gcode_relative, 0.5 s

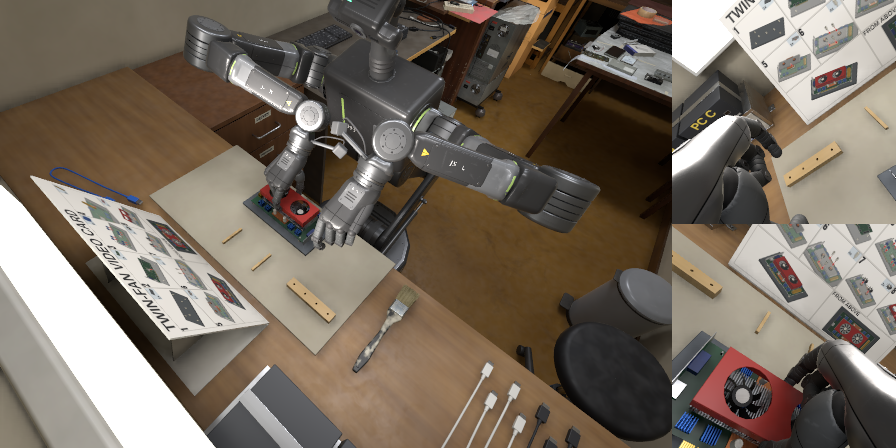R 423 8 871, 1 3 -100, 100 0 1, 38, tips 13 8 124, 13 77 125, 7 45 62, -10 43 56, -22 42 51. L 476 205 979, 0 0 -100, -100 1 0, 42, tips 15 -8 118, 15 -86 119, 7 -43 74, -10 -40 66, -21 -39 60. Base. Camera 786 416 1531, -48 -33 -81, -66 75 9

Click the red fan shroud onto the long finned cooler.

T1 G91 G1 X0.1 Y-0.2 Z-10.9 A0.4 B0.1 C0.0 S23.2
T2 G91 G1 X0.5 Y0.0 Z-0.1 A0.0 B0.0 C0.0 S42.3
